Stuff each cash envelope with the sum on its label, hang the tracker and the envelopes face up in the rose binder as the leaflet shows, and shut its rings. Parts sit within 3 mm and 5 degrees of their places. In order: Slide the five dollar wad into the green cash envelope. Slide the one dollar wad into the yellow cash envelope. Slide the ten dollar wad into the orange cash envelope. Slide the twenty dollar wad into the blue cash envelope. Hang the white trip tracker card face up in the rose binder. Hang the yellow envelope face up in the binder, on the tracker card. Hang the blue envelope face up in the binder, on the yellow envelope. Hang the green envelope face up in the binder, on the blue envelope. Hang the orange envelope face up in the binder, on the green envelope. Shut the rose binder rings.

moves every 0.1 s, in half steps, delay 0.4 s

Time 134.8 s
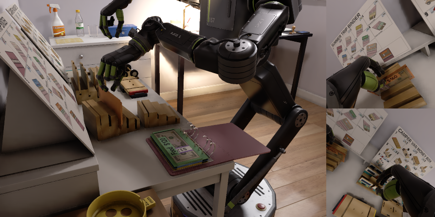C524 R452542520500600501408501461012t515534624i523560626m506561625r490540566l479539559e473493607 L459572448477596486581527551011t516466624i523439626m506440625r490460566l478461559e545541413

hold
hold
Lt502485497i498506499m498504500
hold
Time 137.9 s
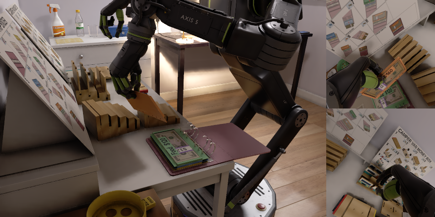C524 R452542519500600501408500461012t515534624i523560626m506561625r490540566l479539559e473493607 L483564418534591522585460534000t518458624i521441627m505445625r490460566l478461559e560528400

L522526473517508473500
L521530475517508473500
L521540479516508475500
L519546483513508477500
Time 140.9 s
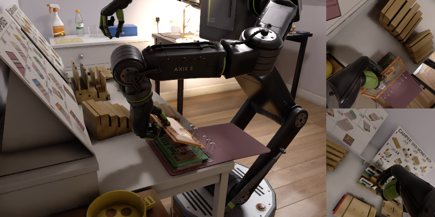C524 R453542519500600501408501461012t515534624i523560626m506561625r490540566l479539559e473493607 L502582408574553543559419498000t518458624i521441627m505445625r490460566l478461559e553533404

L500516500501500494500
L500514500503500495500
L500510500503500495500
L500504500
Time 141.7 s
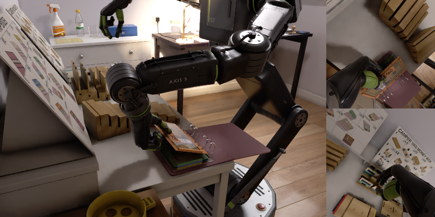C524 R452542519500600501408501461012t515534624i523560626m506561625r490540566l479539559e473493607 L502588408577546544553415495000t518458624i521441627m505445625r490460566l478461559e548534408

hold
L499506502495502493500t500488496i500507498m499499501
L496512500491502488500t500496498i500502499m499500500
L493506501492502493500t500501500i500499500m500499500
L493498501496500503500t500504500i499497500m501498499
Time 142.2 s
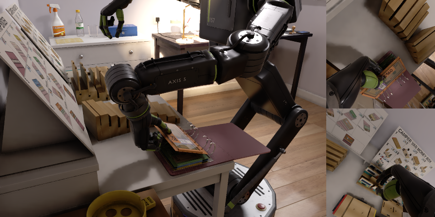C524 R452542519500600501408501461012t515534624i523560626m506561625r490540566l479539559e473493607 L502588408577546544553415495000t518458624i521441627m505445625r490460566l478461559e548534408

L489492496495500509500t500505500i499495500m501496499
L483490493495500513500t499519500i500485499m501483499
L475486488492500518500t498528500i501479499m500478500
L473486487490500522500i502482499m501478500
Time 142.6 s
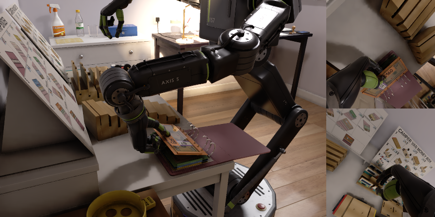C524 R452542519500600501408501461012t515534624i523560626m506561625r490540566l479539559e473493607 L500590408580544541548413499003t518459624i521440627m504443626r490460566l478461559e543534411

L483482493490500522500t498514500i503490499m501488500
L499476502493500521500m501495500
L516462509491500525500t499502500
L526452515487498527500
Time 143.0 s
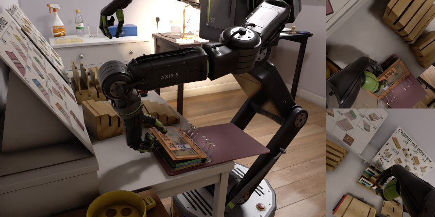C524 R452542519500600501408501461012t515534624i523560626m506561625r490540566l479539559e473493607 L495588405574555539558419503041t517480624i521423626m505425625r490460566l478461559e545532409

L532460520484496528500
L531474526483494527500
L532486529483494527500e577492477
L531490531483494527500
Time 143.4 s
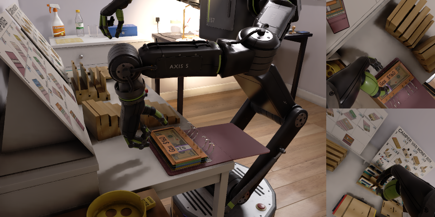C524 R452542519500600501408501461012t515534624i523560626m506561625r490540566l479539559e473493607 L495583406563570534572431509057t515489624i524417625m506417625r490460566l478461559e560532401

L534492533483494527500
L536492534483494527500
L538492535483494527500
L539494538484494525500
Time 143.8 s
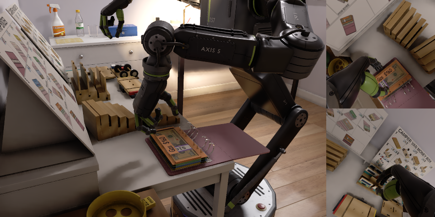C524 R453542519500600501408500461012t515534624i523560626m506561625r490540566l479539559e473493607 L501578411545585525584450520057t515489624i524417625m506417625r490460566l478461559e578531395

L540498539484494525500
L541502541483494527500
L539510540484494525500
L535520536487494520500
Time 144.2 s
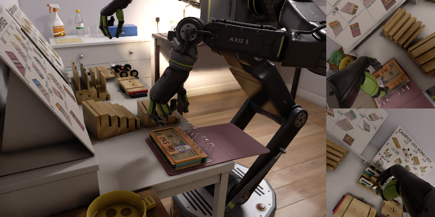C524 R453542519500600501408501461012t515534624i523560626m506561625r490540566l479539559e473493607 L508577418525596514591471530057t515489624i524417625m506417625r490460566l478461559e593529394

L522524522491496511500
L510524510497500505500
L504516505499500502500
L502504501
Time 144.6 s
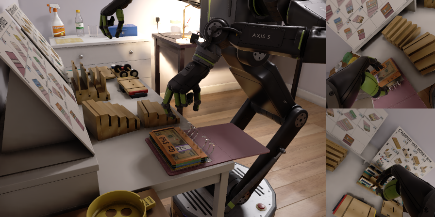C524 R453542519500600501408500461012t515534624i523560626m506561625r490540566l479539559e473493606 L516579426506600503593493537057t515489624i524417625m506417625r490460566l478461559e603527395

hold
hold
hold
hold
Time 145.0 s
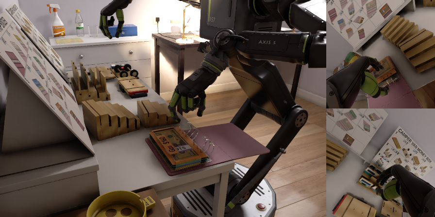C524 R452542519500600501408501461012t515534624i523560626m506561625r490540566l479539559e473493606 L518584428502600500592498538057t515489624i524417625m506417625r490460566l478461559e605528395

hold
L500512500500502500500
L501526498
L501534498502502501500
L502534501
L502526501
L502518501
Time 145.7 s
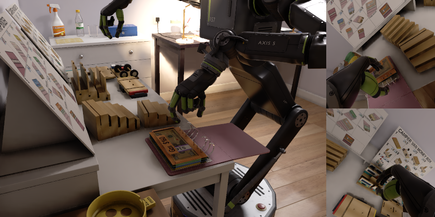C524 R453542519500600501408501461012t515534624i523560626m506561625r490540566l479539559e473493606 L518586428502600500593498537057t515489624i524417625m506417625r490460566l478461559e605529396

L502508501
hold
hold
L502504501
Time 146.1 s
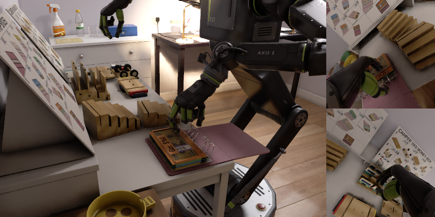C524 R453542519500600501408501461012t515534624i523560626m506561625r490540566l479539559e473493606 L518593427502600501593498537057t515489624i524417625m506417625r490460566l478461559e605531396

L502506501
L503508502m500499501
hold
Li501499501
hold
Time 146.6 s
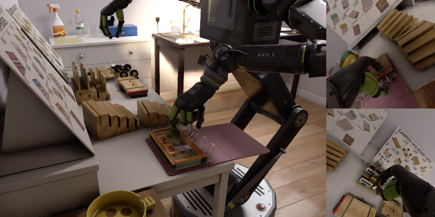C524 R453542519500600501408500461012t515534624i523560626m506561625r490540566l479539559e473493606 L517593427501600501593499537056t515489624i523418625m506418625r490460566l478461559e605531396

hold
Lt502484500m500498501
hold
Lt502486500
Lt501485499m500499501
Lt502480498
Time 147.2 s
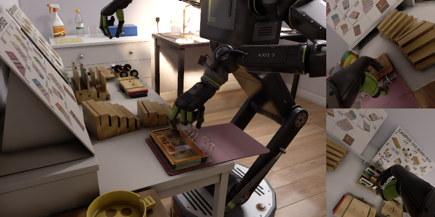C524 R453542519500600501408500461012t515534624i523560626m506561625r490540566l479539559e473493606 L517593427500600500593500537056t515489624i524418626m506418625r490460566l478461559e605531396

Lt502478496
Lt501482496
Lt499500499i500499500
Lt496510500
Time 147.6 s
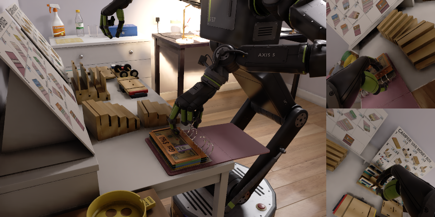C524 R453542520500600501408500461012t515534624i523560626m506561625r490540566l479539559e473493606 L518593428500600500593500537042t517474625i524417626m506417625r490460566l478461559e605531396

Lt495510500
Lt495512500m501499501
Lt498510502
L500500500500500500500t500504501
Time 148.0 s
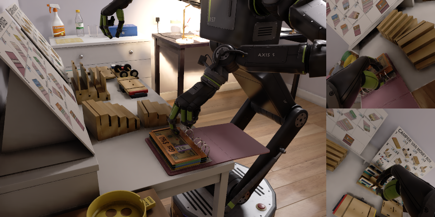C524 R453542520500600501408500461012t515534624i523560626m506561625r490540566l479539559e473493606 L518593428500600500593500537028t520460622i524417626m506417625r490460566l478461559e605532396

L502500501501500498500t501497500m500499500
L503500502i500499500
L504486500502500497500t501498499i500497500m499497500
L501466498t500503500i500495500m500495500
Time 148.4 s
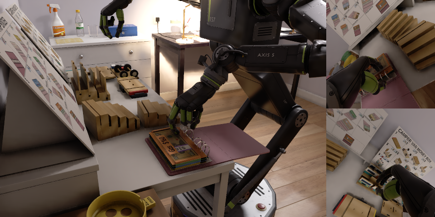C524 R453542519500600501408500461012t515534624i523560626m506561625r490540566l479539559e473493606 L517593427500600500593500537042t515475624i524417626m506418625r490460566l478461559e605532396

L490438492t500515501i500496500m500496500
L483416486t499515502i500501500m500501500
L475410479t499513501i500505500m500504500
L469414474t500507501
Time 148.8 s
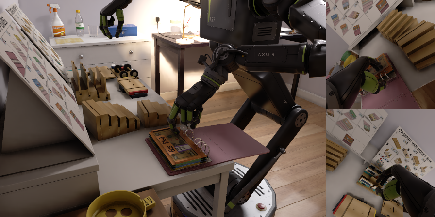C524 R452542519500600501408501461012t515534624i523560626m506561625r490540566l479539559e473493606 L518591427501600501593499537040t516471623i524415626m506416626r490460566l478461559e605530396

L471432475t500504500
L477454480
L487476490
L497490498
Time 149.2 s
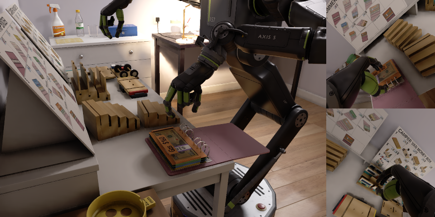C524 R453542519500600501408500461012t515534624i523560626m506561625r490540566l479539559e473493606 L513574423501600501593499536055t515486624i524416626m506416625r490460566l478461559e602525394

hold
hold
hold
hold
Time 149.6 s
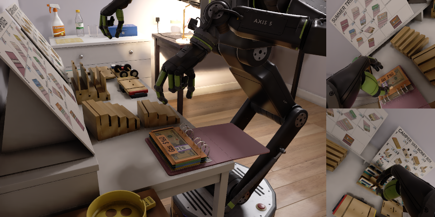C524 R452542519500600501408501461012t515534624i523560626m506561625r490540566l479539559e473493606 L508565420501600501593498536057t515489625i524417626m506417625r490460566l478461559e599525394

L502500501
L502502501
hold
hold
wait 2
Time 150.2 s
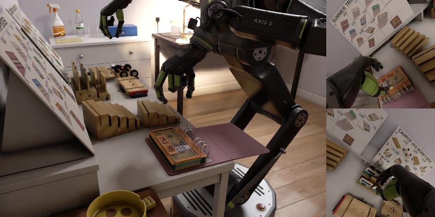C524 R452542519500600501408501461012t515534624i523560626m506561625r490540566l479539559e473493606 L509566420501600501593498536057t515489625i524417626m506417625r490460566l478461559e600525394

hold
hold
hold
hold
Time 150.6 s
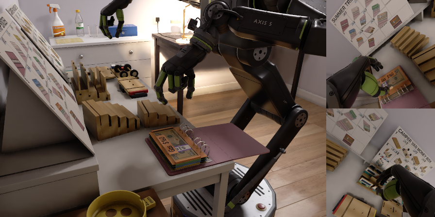C524 R453542519500600501408501461012t515534624i523560626m506561625r490540566l479539559e473493606 L509566419501600501593498536057t515489625i524417626m506417625r490460566l478461559e600525394

hold
hold
hold
hold
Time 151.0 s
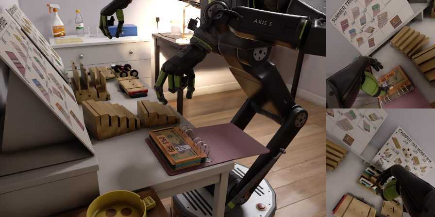C524 R453542519500600501408501461012t515534624i523560626m506561625r490540566l479539559e473493606 L509566419501600501593498536057t515489625i524417626m506417625r490460566l478461559e600525394

done
